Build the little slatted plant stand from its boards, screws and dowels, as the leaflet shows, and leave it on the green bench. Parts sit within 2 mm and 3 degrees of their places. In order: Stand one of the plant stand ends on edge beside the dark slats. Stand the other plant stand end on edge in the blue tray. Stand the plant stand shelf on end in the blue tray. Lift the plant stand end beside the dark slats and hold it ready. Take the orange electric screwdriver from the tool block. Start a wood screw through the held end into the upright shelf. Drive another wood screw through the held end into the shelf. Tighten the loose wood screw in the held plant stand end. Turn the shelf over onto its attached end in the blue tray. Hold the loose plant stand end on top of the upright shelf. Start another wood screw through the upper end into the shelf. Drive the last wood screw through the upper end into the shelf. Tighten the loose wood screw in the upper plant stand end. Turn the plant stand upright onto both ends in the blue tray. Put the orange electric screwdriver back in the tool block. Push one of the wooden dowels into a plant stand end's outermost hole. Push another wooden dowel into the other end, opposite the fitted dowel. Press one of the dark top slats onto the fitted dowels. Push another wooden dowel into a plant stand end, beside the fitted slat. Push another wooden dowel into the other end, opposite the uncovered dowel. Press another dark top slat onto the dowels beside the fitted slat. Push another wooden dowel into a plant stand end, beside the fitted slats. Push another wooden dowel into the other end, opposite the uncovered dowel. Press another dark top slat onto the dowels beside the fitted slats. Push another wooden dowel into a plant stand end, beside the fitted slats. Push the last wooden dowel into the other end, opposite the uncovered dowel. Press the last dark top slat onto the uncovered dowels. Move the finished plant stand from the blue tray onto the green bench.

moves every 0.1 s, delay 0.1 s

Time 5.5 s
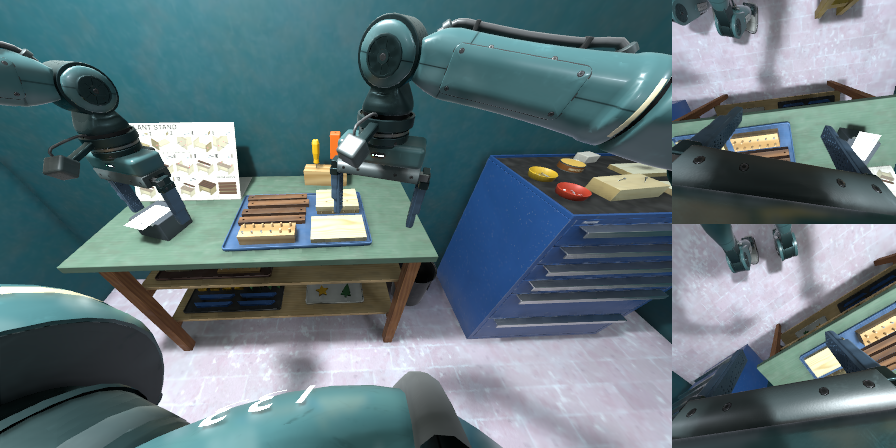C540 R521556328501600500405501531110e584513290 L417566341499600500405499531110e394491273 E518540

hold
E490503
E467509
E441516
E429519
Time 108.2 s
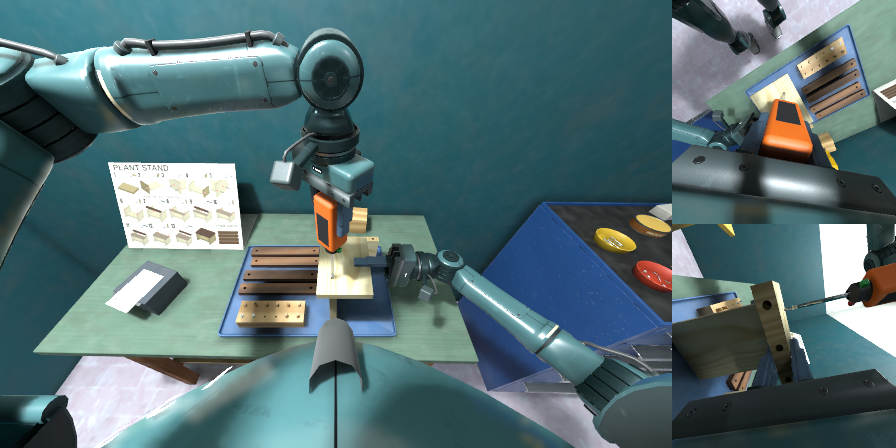C544 R516610330400501500499400500017e607595266 L503565321499600500427499568042e430517311 E500545

hold
L500515502
hold
L500515501
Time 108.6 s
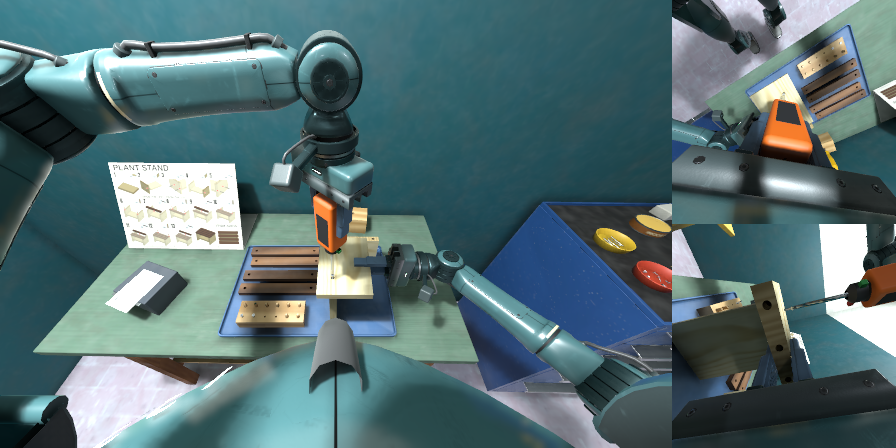C544 R516610330400501500499400500017e607595266 L502565321499600500427499568042e429517311 E500545

hold
L499515501
hold
L500515502
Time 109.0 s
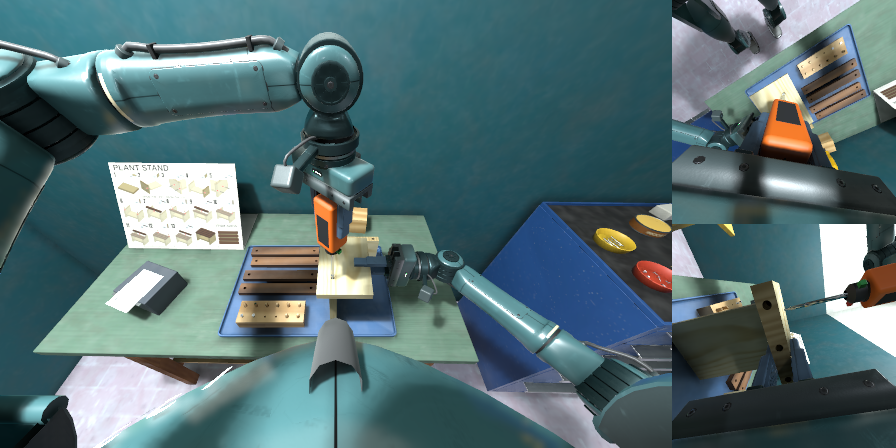C544 R516610330400501500499400500017e607595266 L502566321499600500427499568042e429517311 E500545

L500515501
L500515501
L499515501
L499515502
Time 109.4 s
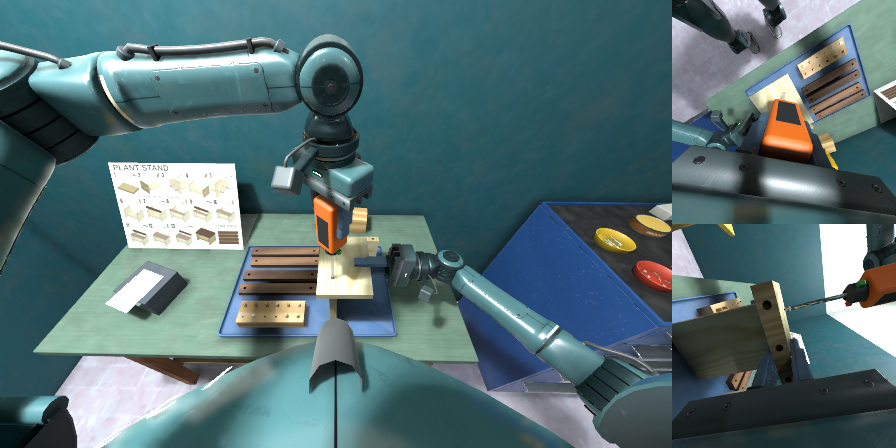C544 R516610330400501500499400500017e607595266 L503566321499600501427499568042e430517311 E500545

L500516502
hold
L500515501
L499515501
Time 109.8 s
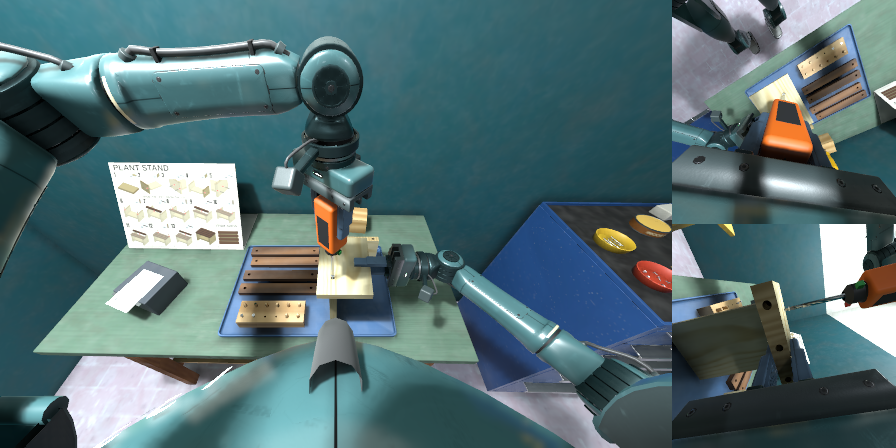C544 R516610330400501500499400500017e607595266 L503567321499600500427499568042e430517312 E500545

hold
L499515501
L500515501
L500515501
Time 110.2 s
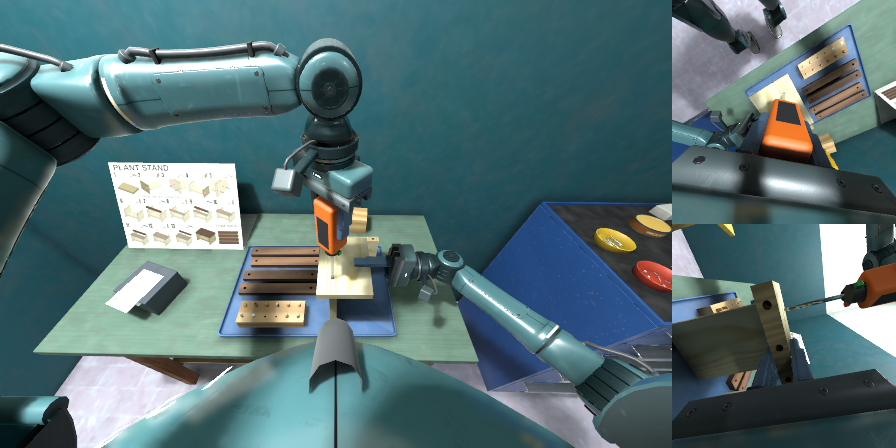C544 R516609330400501500499400500017e607595266 L502567321499600500427499568042e429518312 E500545

L500516501
hold
hold
hold
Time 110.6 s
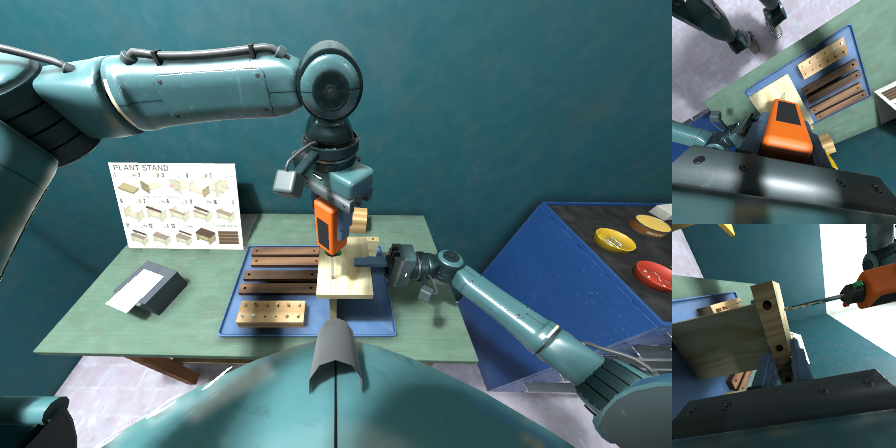C544 R516610330400501500499400500017e607595266 L503567321499600500426499568042e430518312 E500545

L499515501
L499515501
L499515501
L500515501
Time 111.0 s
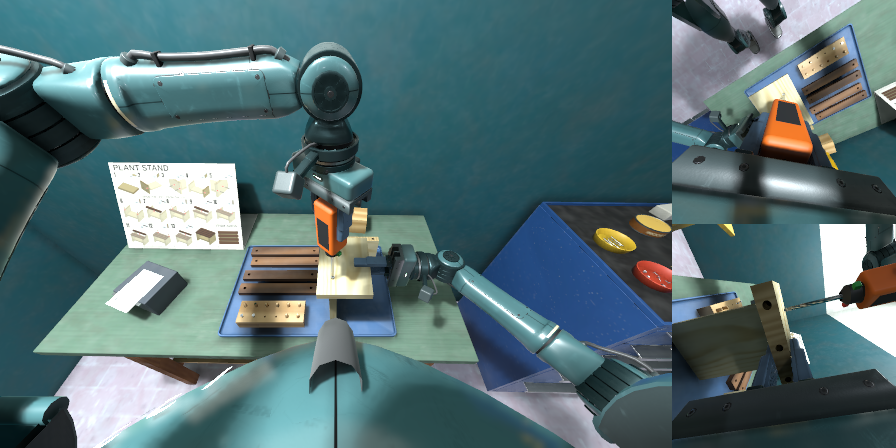C544 R516609330400501500499400500017e607595266 L502568321499600500426499568042e429518312 E500545

hold
hold
hold
L499514501
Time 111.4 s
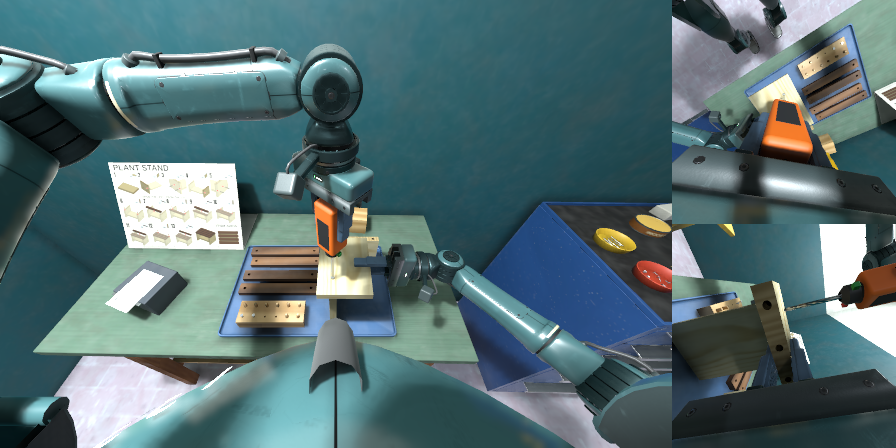C544 R516609330400501500499400500017e607595266 L503568321499600500426499568042e430518312 E500545

hold
hold
hold
hold
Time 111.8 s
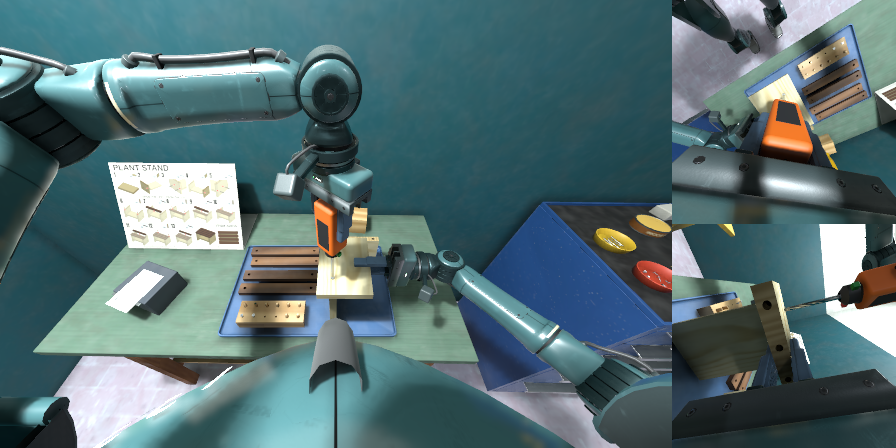C544 R516609330400501500499400500017e607595266 L503568321499600500426499568042e429518312 E500545

hold
hold
hold
L500513501
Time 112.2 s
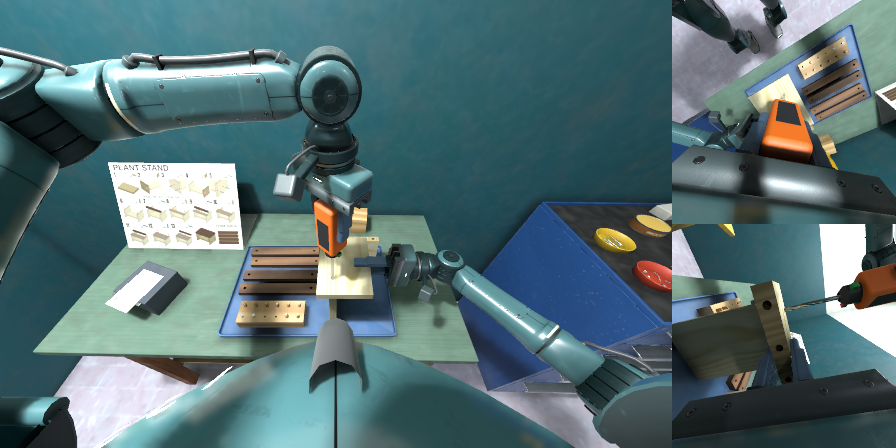C544 R516609330400501500499400500017e607595266 L502568321499600500426499568042e429518312 E500545

L500514501
L499515501
L499515501
hold
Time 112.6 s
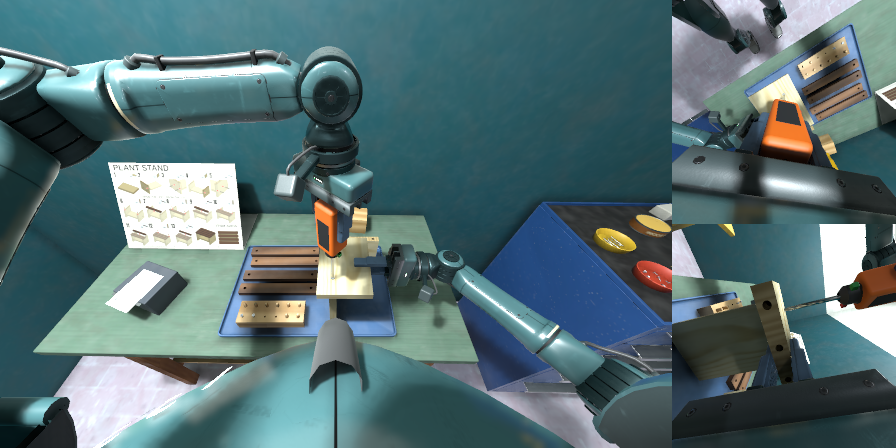C544 R516610330400501500499400500017e607595266 L502569321499600500426499568042e429518312 E500545

hold
L500516501
hold
hold
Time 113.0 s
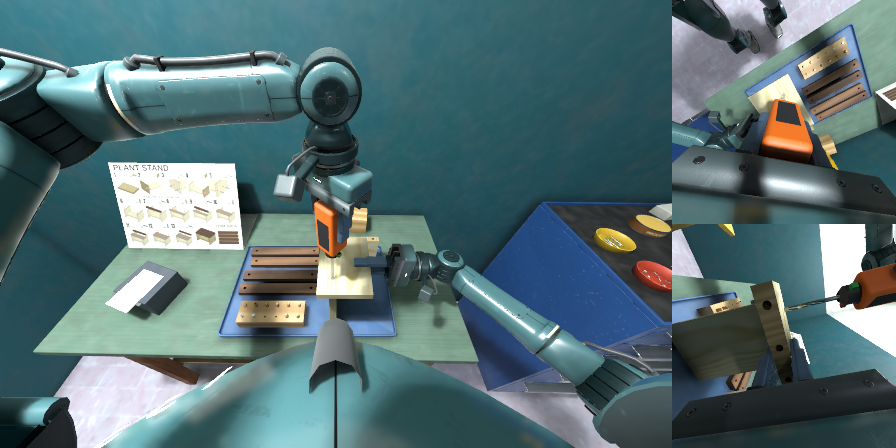C544 R516610330400501500499400500017e607595266 L503569321499600500426499568042e430519312 E500545

hold
L499516501
hold
hold
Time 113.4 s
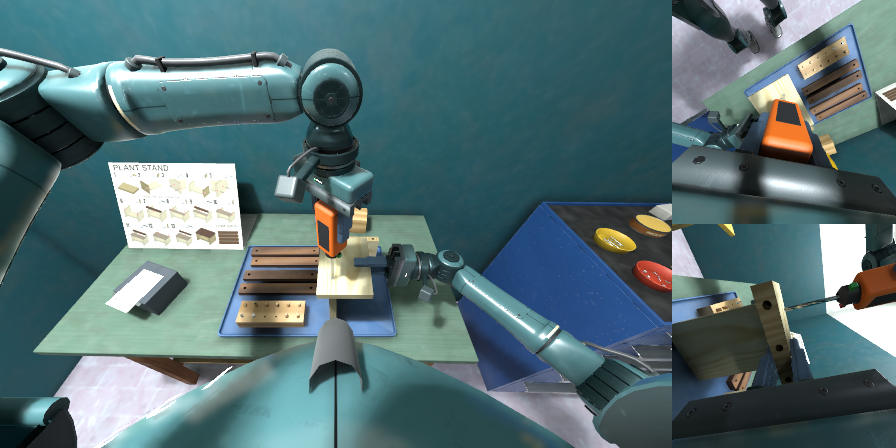C544 R516610330400501500499400500017e607595266 L503569321499600500426499568042e430519312 E500545

hold
hold
L499516501
hold
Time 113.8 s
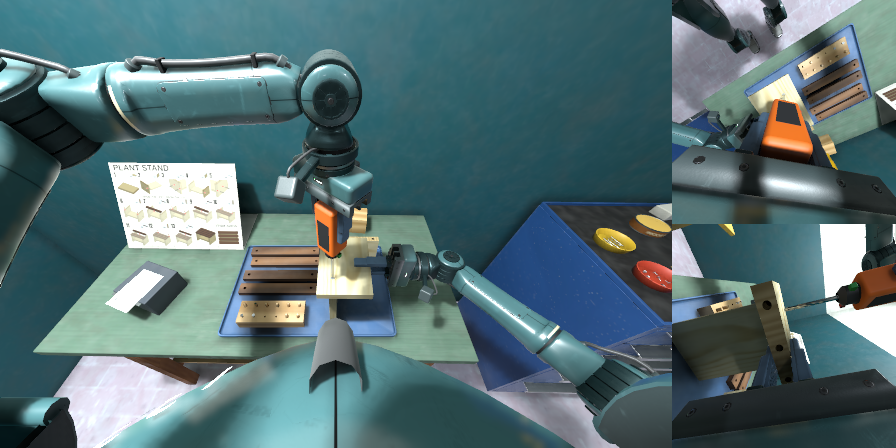C544 R516610330400501500499400500017e607595266 L503569321499600501426499567042e429519312 E500545

hold
L499504501
L499491502
L500475509
L500464519
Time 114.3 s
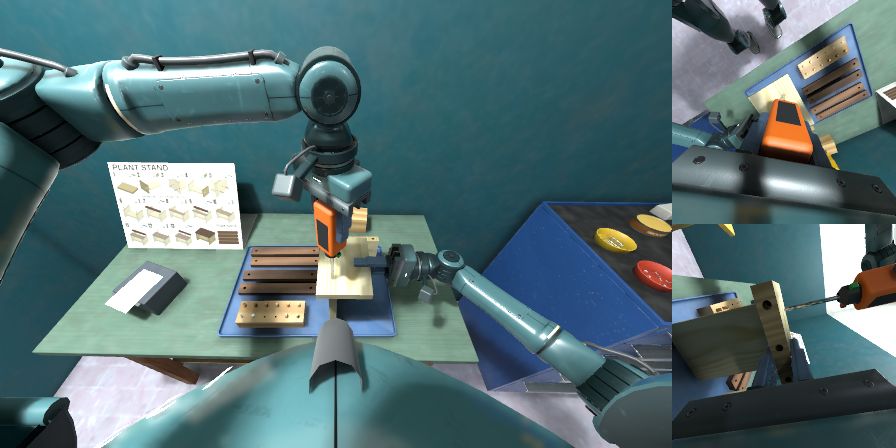C545 R516609330400501499499400500017e607595266 L502566321499600500428500569042e430517311 E500545

L500473532
L500488542
L500497537
L500498526e508498501
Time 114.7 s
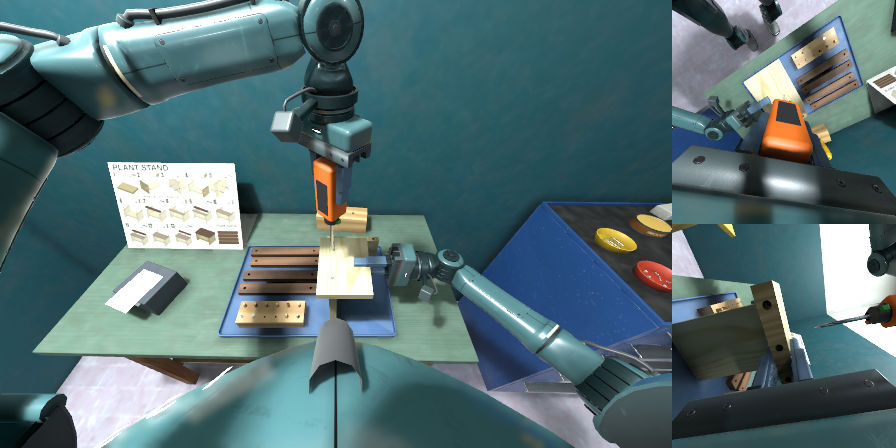C545 R516609330400501499499400500017e607595266 L502557336499600499428500569042e434515311 E500545

L500498513
L500499504
hold
hold
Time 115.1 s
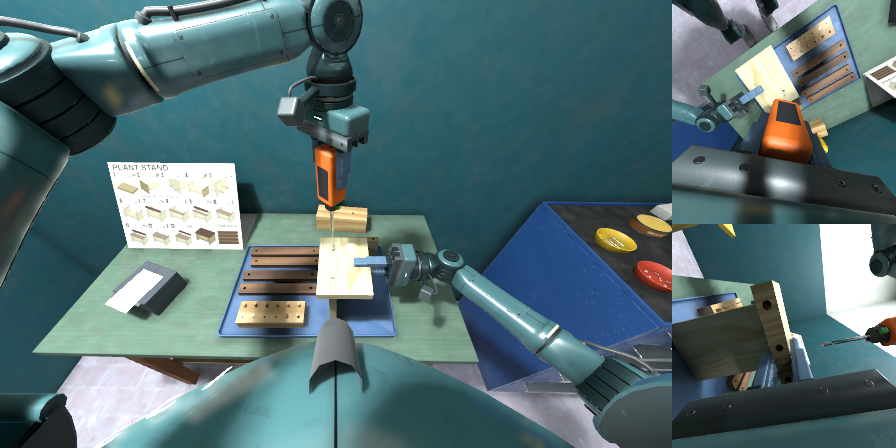C545 R516609330400501499499400500017e607595266 L502557341499600500428499569042e435515312 E500545

hold
hold
L501508501
L502516501
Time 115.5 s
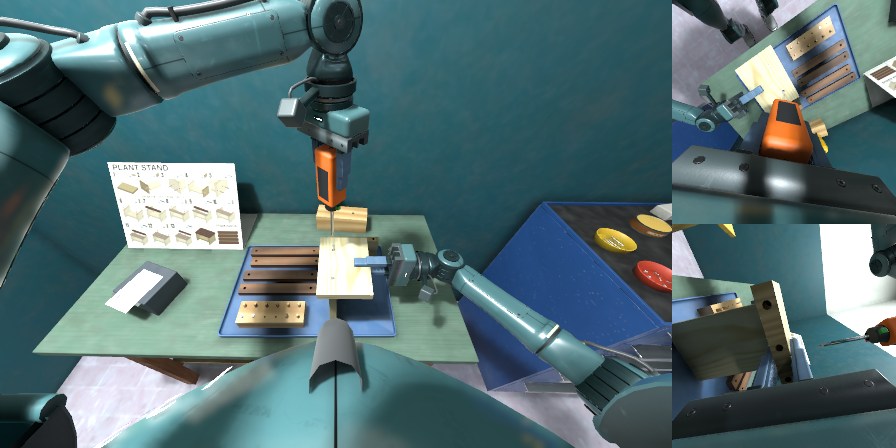C545 R516609330400501499499400500017e607595266 L502557341499600500428499569042e435515312 E500545

L502517500500501500500
L501513500
L500511501
L500509501
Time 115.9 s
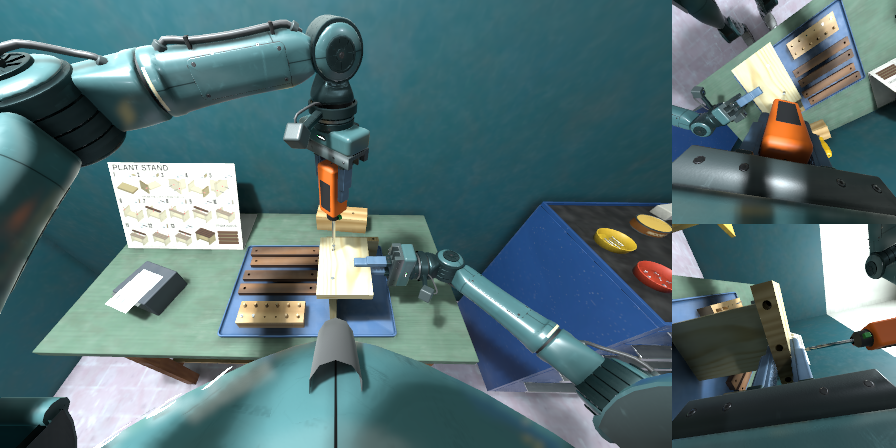C545 R516609330400501499499400500017e607595266 L503564341499600500428499570042e435518312 E500545

L500505500
hold
hold
hold
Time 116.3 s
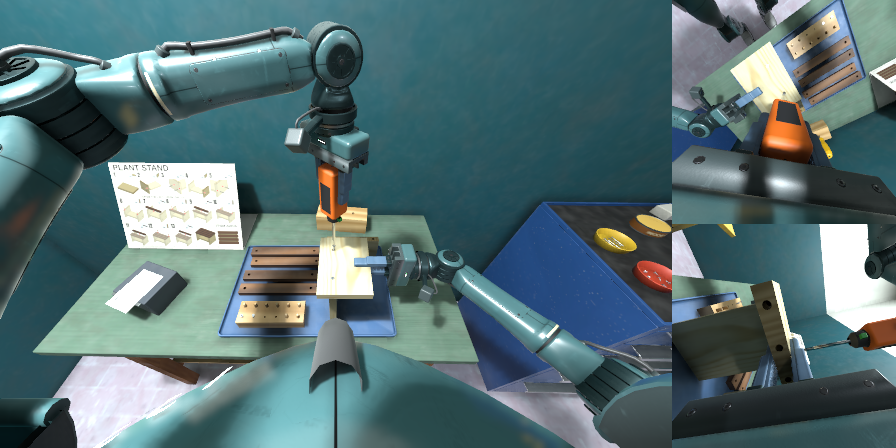C545 R516609330400501499499400500017e607595266 L503565341499600500428499570042e435519313 E500545

hold
hold
hold
hold
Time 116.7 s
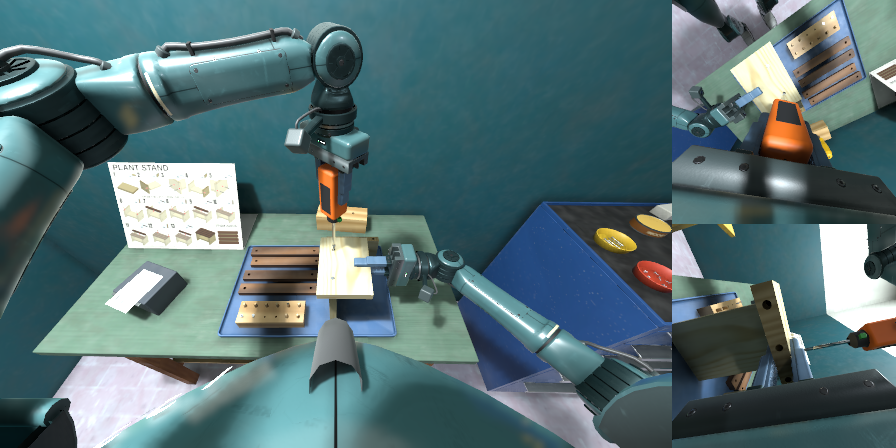C545 R516609330400501499499400500017e607595266 L503565341499600500428499569042e435519313 E500545

hold
hold
L500504501
L500507501
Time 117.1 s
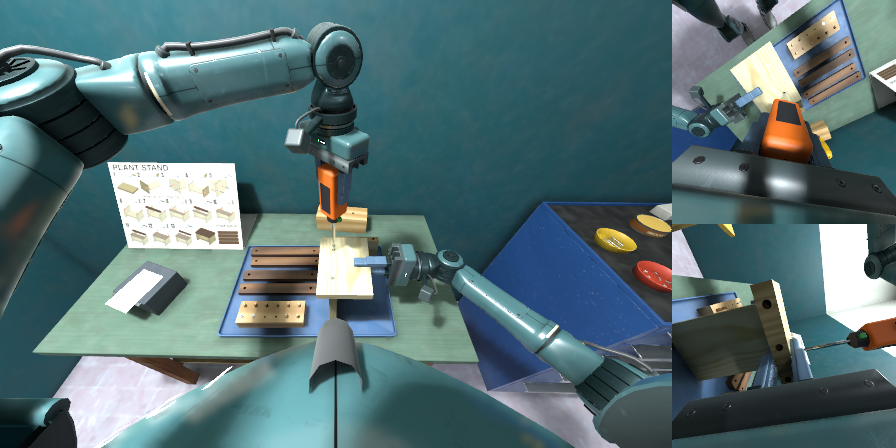C545 R516609330400501499499400500017e607595266 L503565341499600500428499569042e435519313 E500545

L500510500
L500513500
L500515501
hold
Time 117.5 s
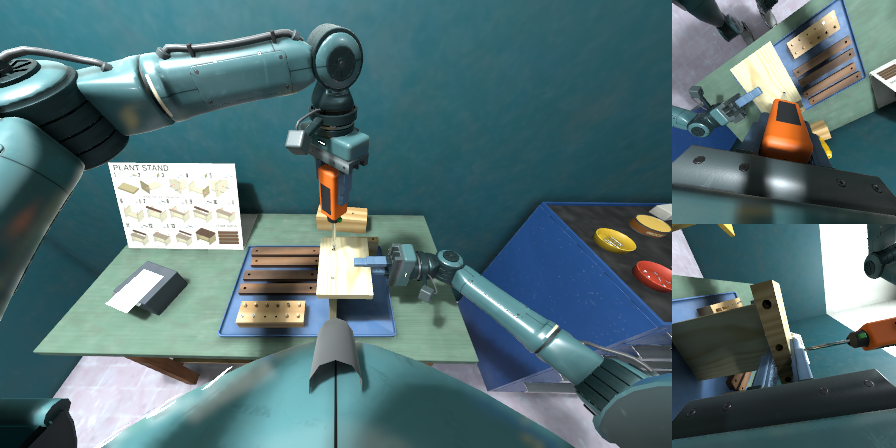C544 R516610330400501500499400500017e607595267 L503565341499600501428499569042e435519313 E500545

L499516501
L499517501
hold
hold
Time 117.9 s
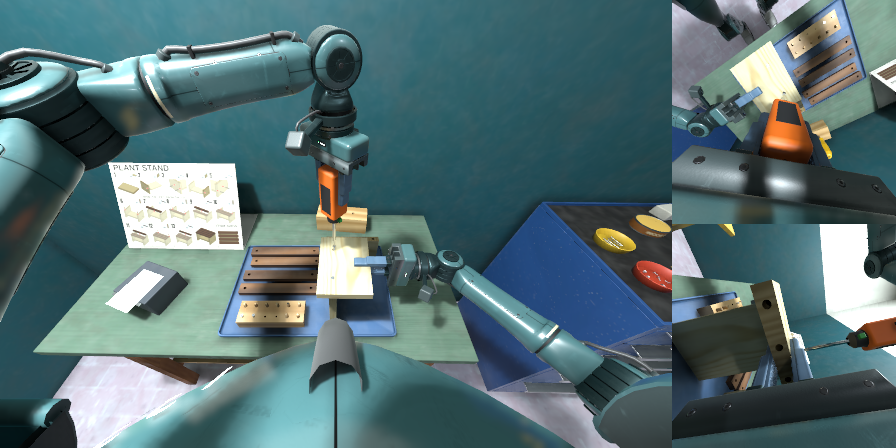C544 R516610330400501500499400500017e607595267 L503566341500600501428499569042e435520313 E500545

L500517501
hold
hold
hold
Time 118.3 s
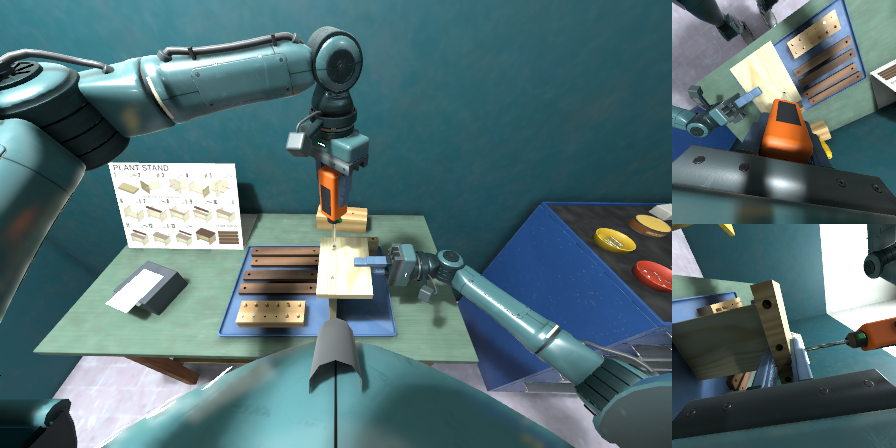C544 R516610330400501500499400500017e607595267 L503566341499600501428499569042e435520313 E500545

L499516501
L499516501
hold
L500516501
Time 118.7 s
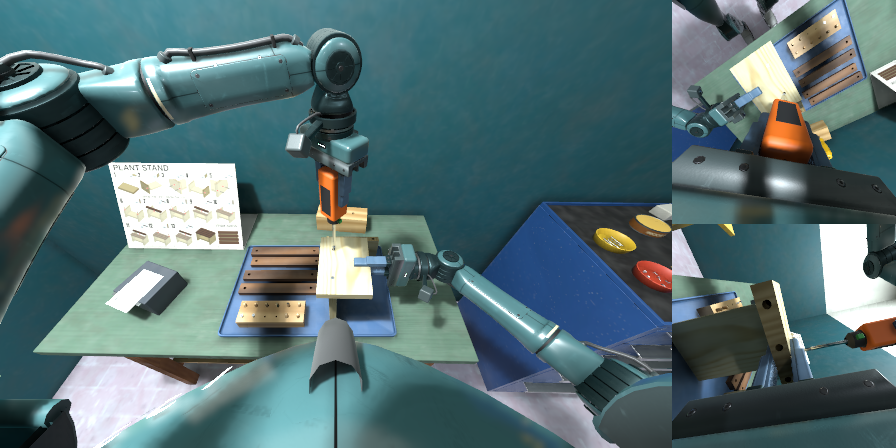C544 R516610330400501500499400500017e607595266 L503566341500600501427499569042e435520313 E500545

L500517501
hold
hold
L499517501
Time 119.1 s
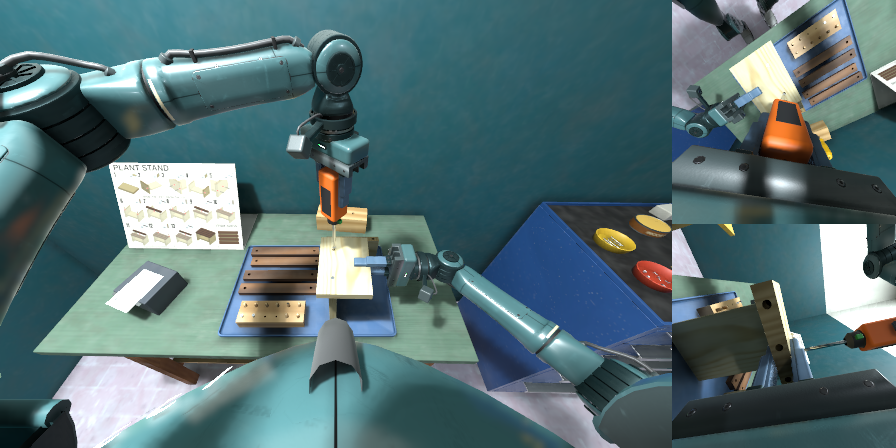C544 R516610330400501500499400500017e607595266 L503567341499600501427499569042e435520313 E500545

hold
L499517501
L500517501
hold
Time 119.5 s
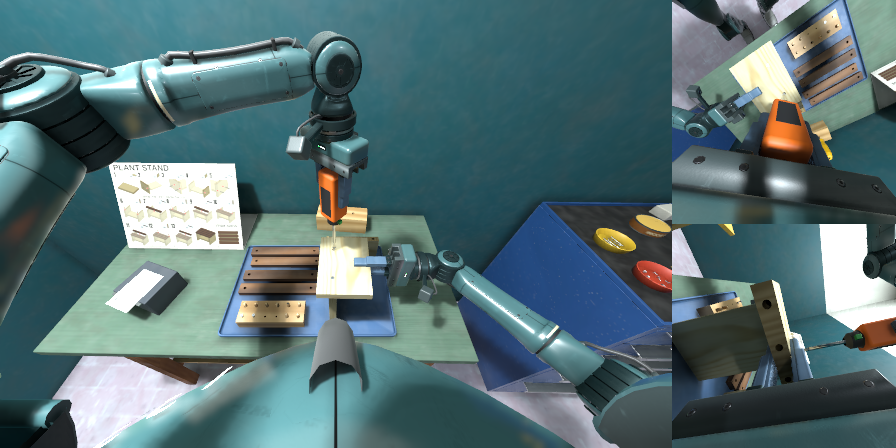C544 R516610330400501500499400500017e607595266 L503567341500600501427499569042e435520314 E500545

hold
hold
L499516501
L499517501
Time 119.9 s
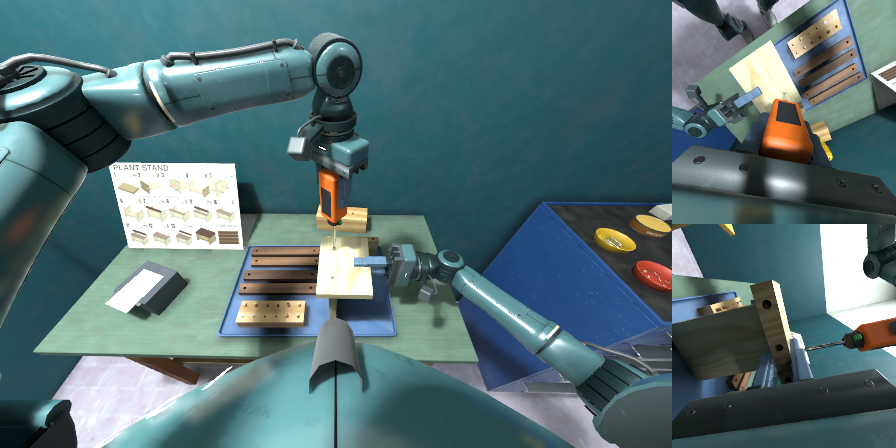C544 R516610330400501500499400500017e607595266 L503567341499600501427499569042e435521314 E500545

hold
hold
L500517501
hold
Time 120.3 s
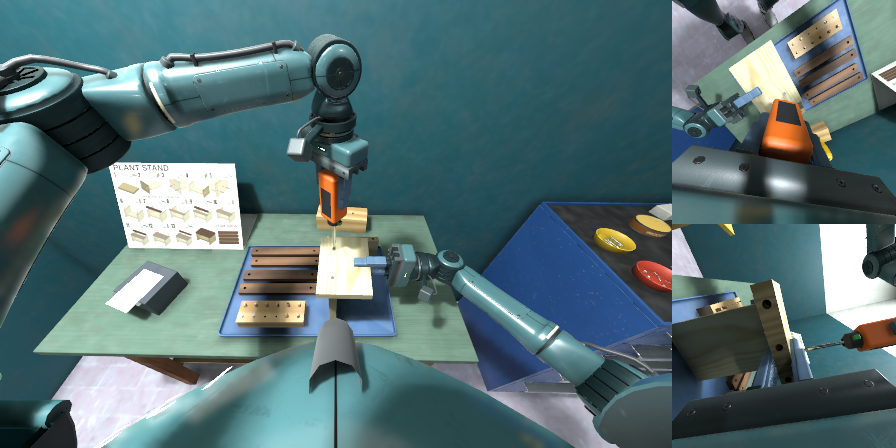C544 R516610330400501500499400500017e607595266 L503568341500600501427499569042e435521314 E500545

hold
hold
hold
hold
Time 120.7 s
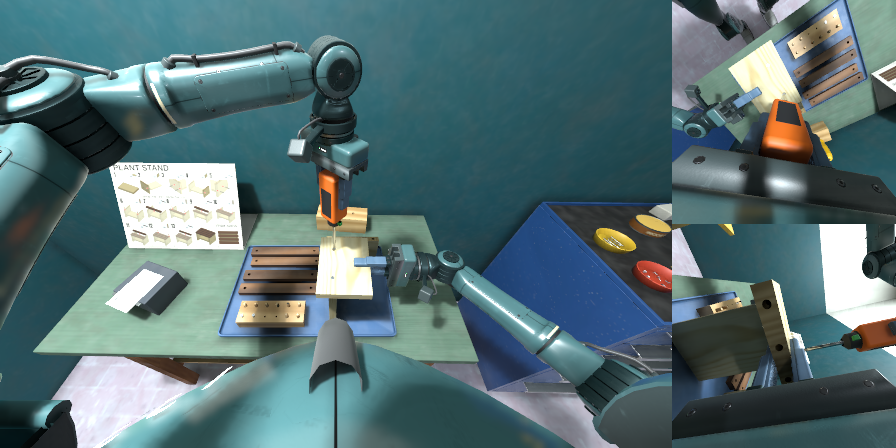C544 R516610330400501500499400500017e607595266 L503568341499600501427499568042e435521314 E500545

hold
hold
hold
hold
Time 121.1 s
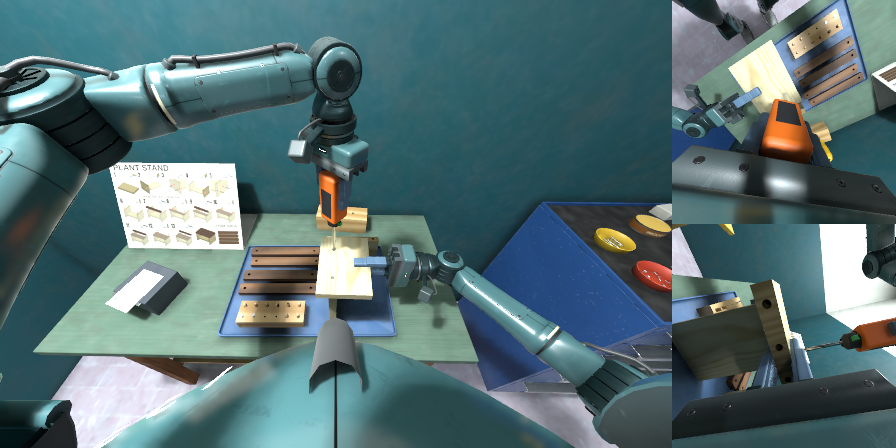C544 R516610330400501500499400500017e607595266 L503568341499600501427499568042e435521314 E500545

hold
L499514501
hold
hold
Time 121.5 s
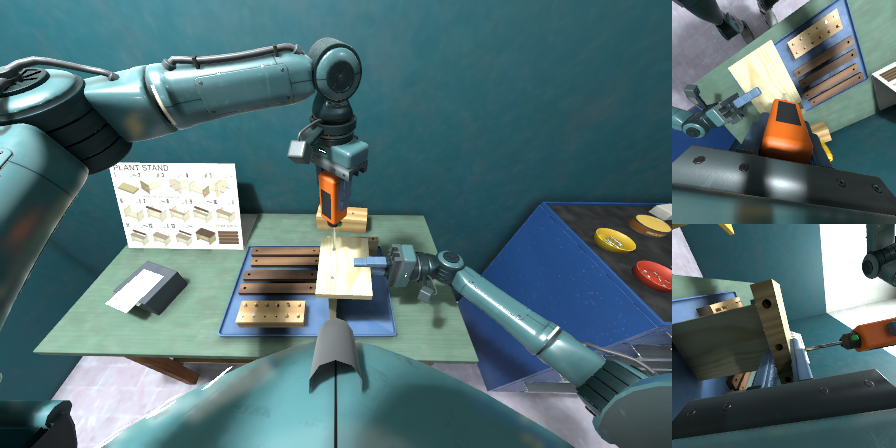C544 R516610330400501501499400500017e607595266 L503569341500600501427499568042e435521314 E500545

L500514501
L500516501
hold
L499517501499502500500
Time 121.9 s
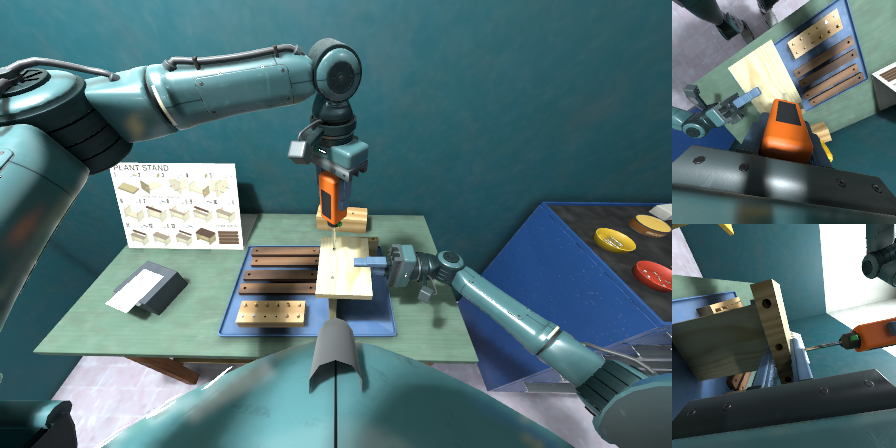C544 R516610330400501501499400500017e607595266 L503569341499600501427499568042e435521314 E500545

hold
L500517501
L500517501
hold
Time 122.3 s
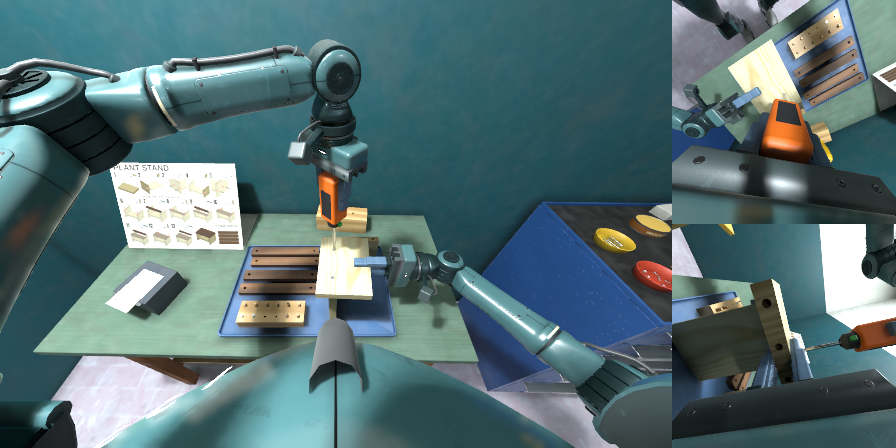C544 R516610330400501500499400500017e607595266 L503569341500600501427499568042e435521314 E500545

L499517501
L499518501
hold
hold
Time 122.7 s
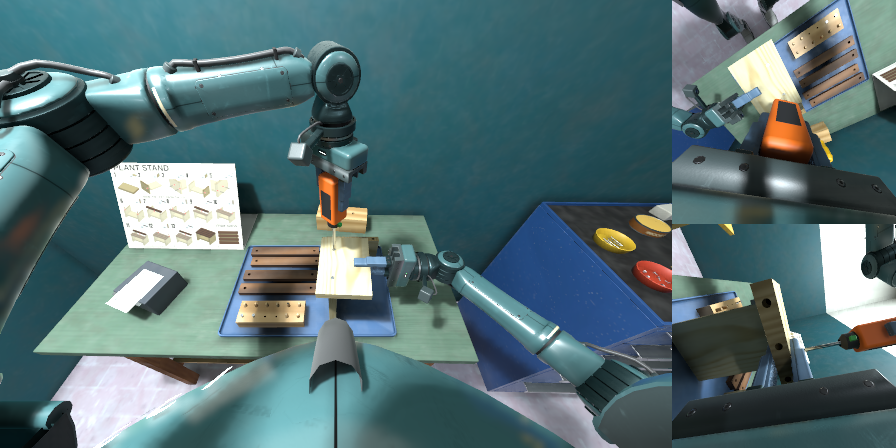C544 R516610330400501500499400500017e607595266 L503569341500600501427499568042e434522314 E500545

L500517501
hold
hold
L500518501
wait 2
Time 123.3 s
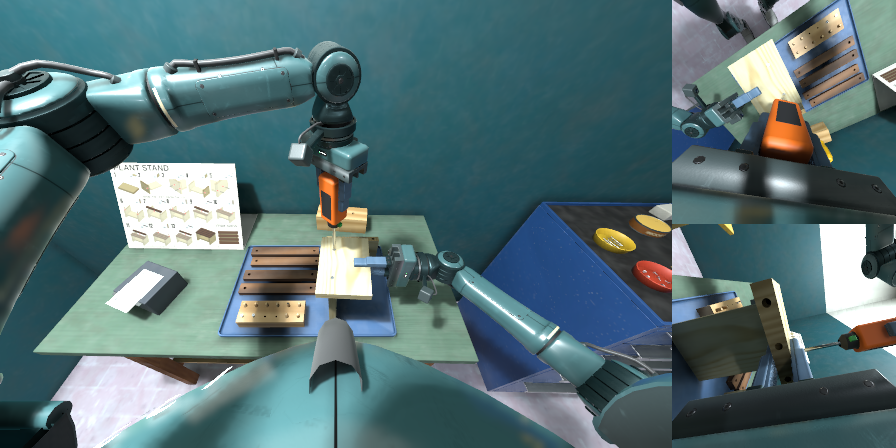C544 R516610330400501501499400500017e607595266 L503570342500600501426499568042e435522314 E500545

hold
hold
hold
L499507501
L498495500
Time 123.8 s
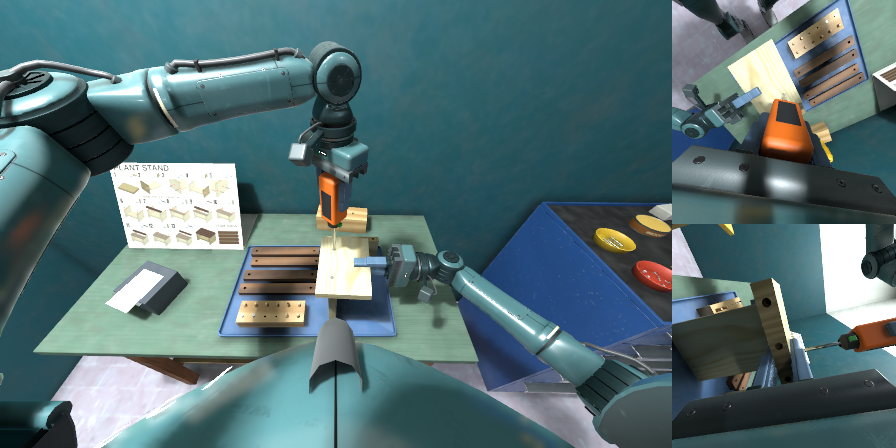C544 R516610330400501500499400500017e607595266 L503570341499600501427499568042e435522314 E500545

R500505500500499499500 L494479498
R500504500500500500500 L485468493
L470479486
R498502500 L455497481e454500486
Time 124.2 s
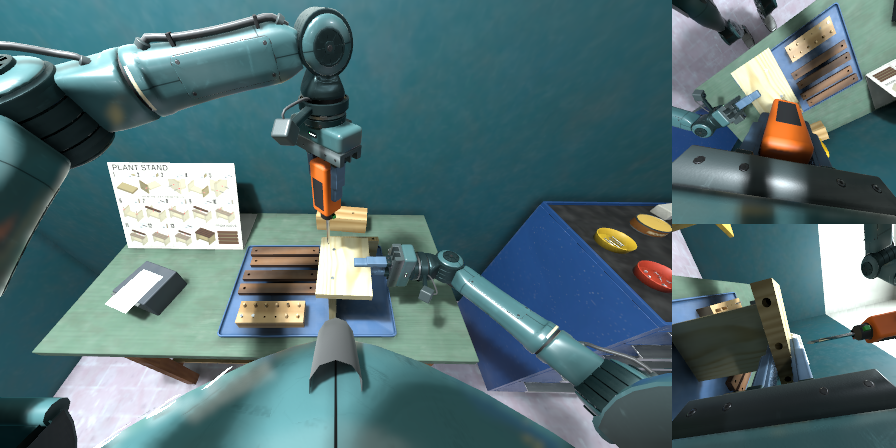C545 R516609330400500499500400500017e606596266 L496561337499600500428499570042e427518311 E500545

R498494501 L448505478e448503481
R499485503497500500500 L447506476e448505476
R500483506486500501500 L449511476e451509473
R500490507474500502500 L452517477e454514471
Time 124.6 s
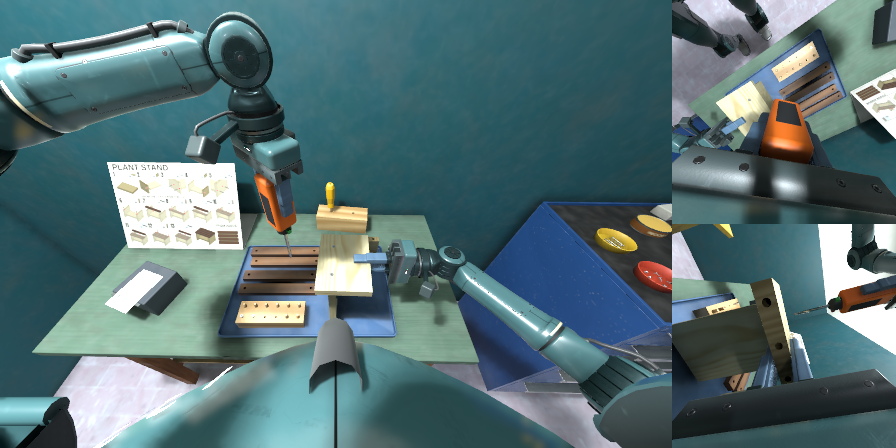C545 R516605331400502499498401510017e609593268 L473564327500600500428500570042e405521300 E500545

R500495511466500502500 L456527480e460518471
R500497513463500501500 L462537483e467519472
R500500513462501500500 L470545486
R500504511461501500500 L477548489
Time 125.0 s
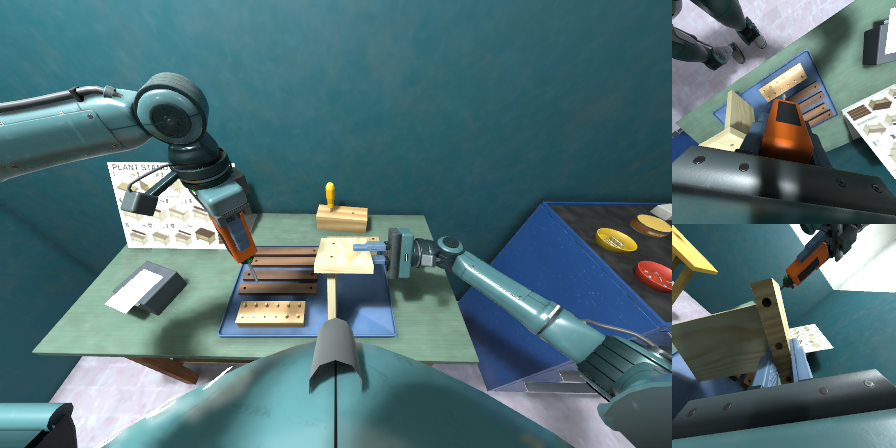C545 R516604336400502499498420561017e609590274 L457580319500600500428500570042e390530288 E500545

R500507510461502499500e496497508 L481546491
R500509509461502498500e497497508 L484541492
R500511507461502497500e499495509 L489530494
R500512505461502497500e497499506 L493519496
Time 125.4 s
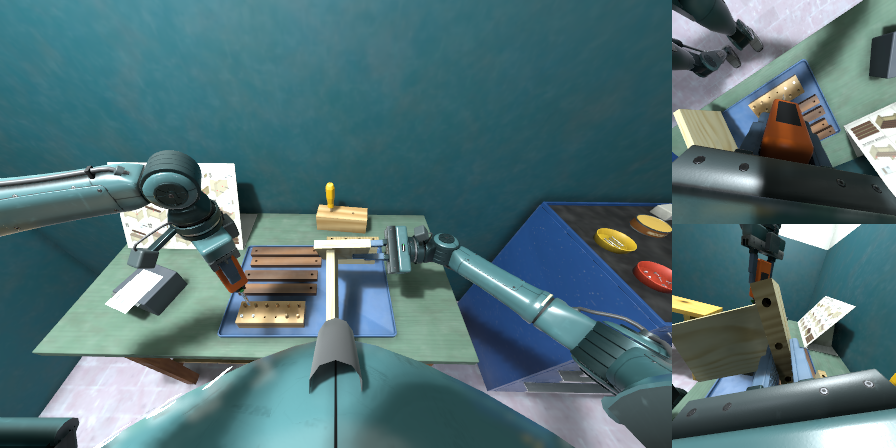C545 R516608340400506499497468595017e608587278 L450598315499600500428500570042e385537281 E500545

R501514502461503496500e498499503 L496509498
R500515499462504496500e501496504
R500516497462505495500e504493504
R500517494461505495500e503498500
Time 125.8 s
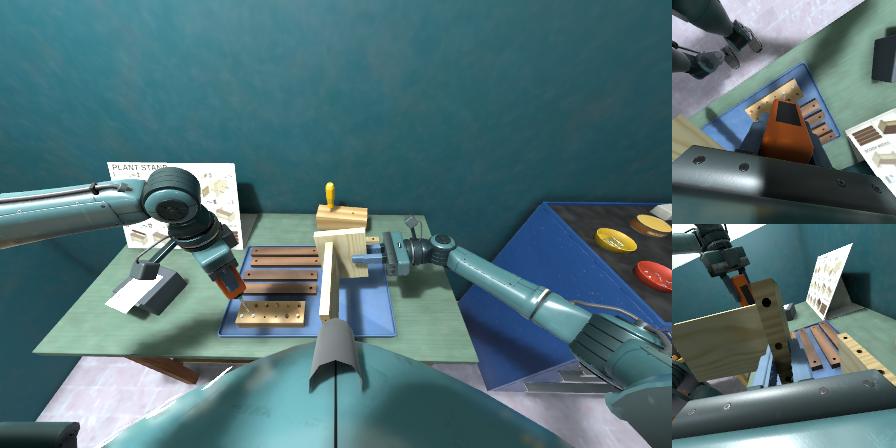C545 R516615340401514500503526597017e608586279 L449600315499600500428500570042e384538280 E500545

R500519492461505495500e502499499
R499520490462506494500e502497502
R497522490462508494500e502495503
R496525489463509494500
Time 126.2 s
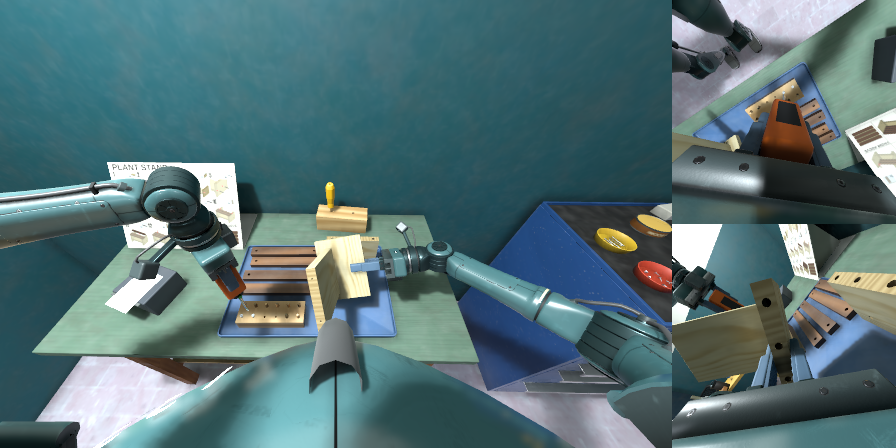C545 R515624336403524499517574565017e609584280 L449600315499600500428500570042e384538280 E500545

R495527489463510494500
R494528490464510495500
R494530491469509496500
R496532493476507497500
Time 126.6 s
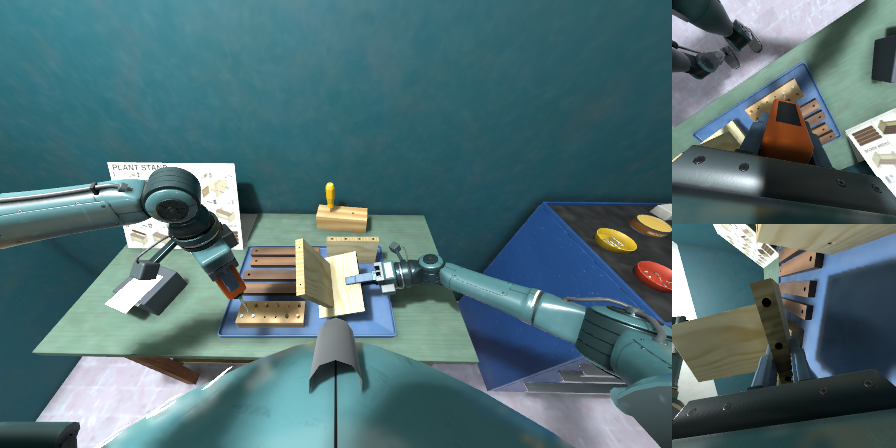C545 R513636332405532499531593521017e609584281 L449600315499600500428500570042e384538280 E500545

R499528496485504498500
R500521498493502499500
R500511499
R500502500500500501500
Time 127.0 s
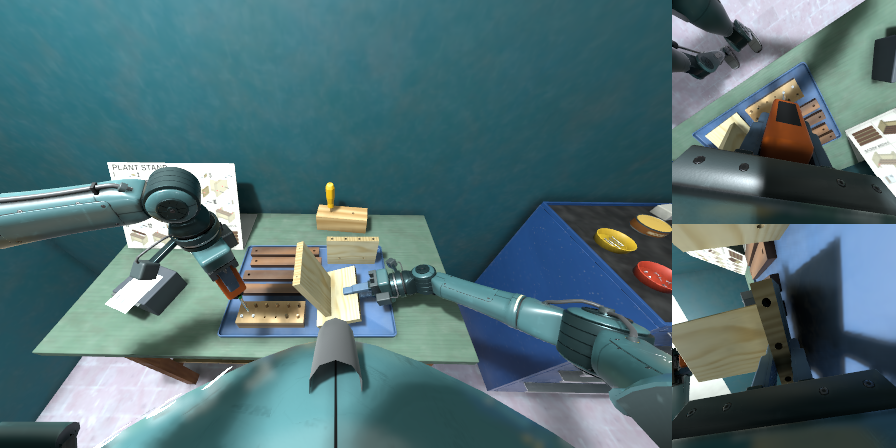C545 R512647331407536498536593501017e604587282 L449600315499600500428500570042e384538280 E500545

hold
R500499500
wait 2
R500501500
R500503500
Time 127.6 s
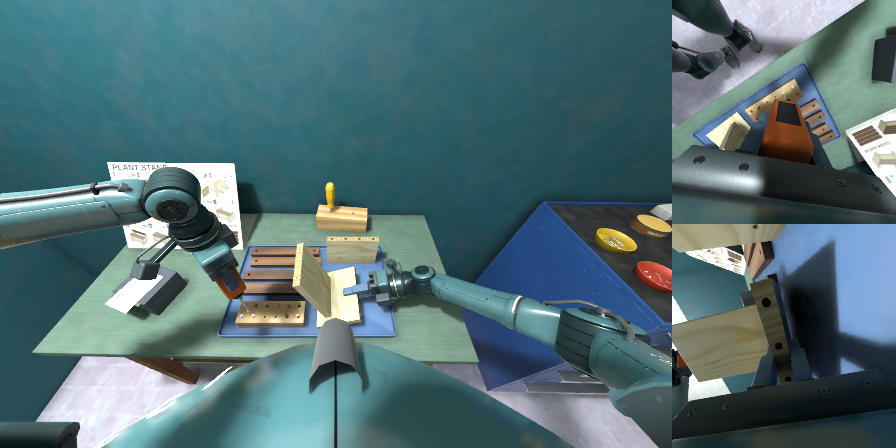C545 R512647331407536498536593501017e603588282 L449600315499600500428500570042e384538280 E500545

R500504499
R500505499
R500506499
R500499500500500499500
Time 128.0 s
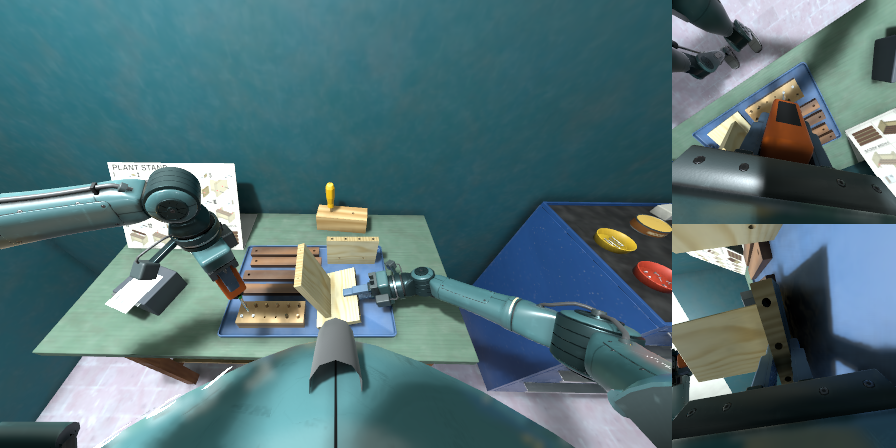C545 R512649331406533498533594501017e601590282 L449600315499600500428500570042e384538280 E500545

hold
hold
hold
hold
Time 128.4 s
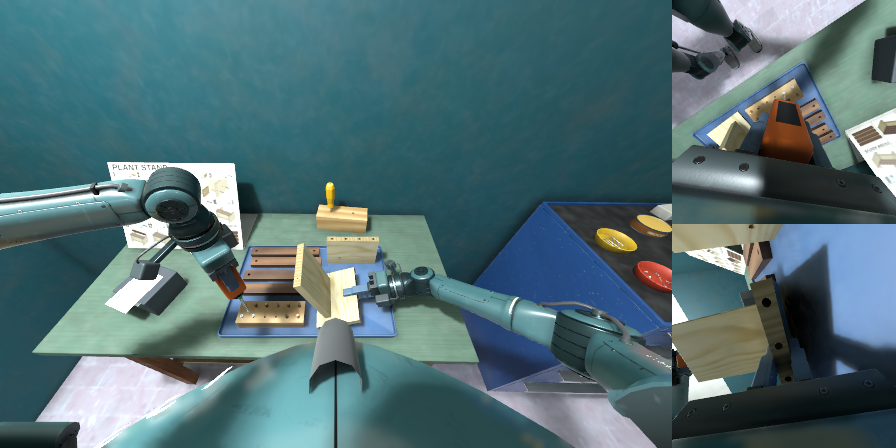C545 R512648331406535498535594501017e602589282 L449600315499600500428500570042e384538280 E500545

hold
R500500500500500500532
hold
hold
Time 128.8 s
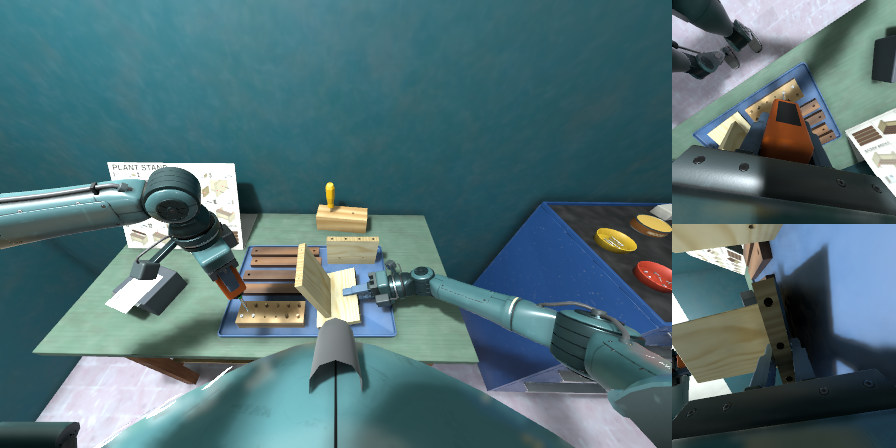C545 R512649331406535498535594501025e602589282 L449600315499600500428500570042e384538280 E500545

hold
hold
hold
hold
hold
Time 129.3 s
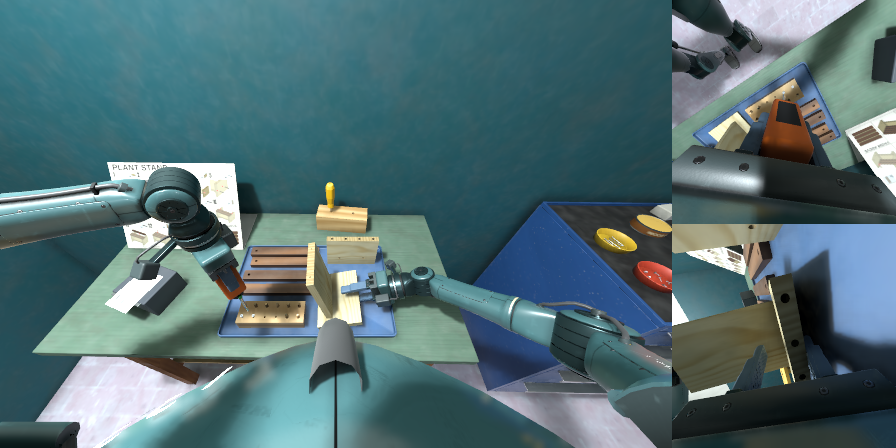C545 R512649331406535498535594501049e602589282 L449600315499600500428500570042e384538280 E500545

R501500499500500497500
R502501499500500489500
R504502500500500482500
R507502501500500482500e510465525
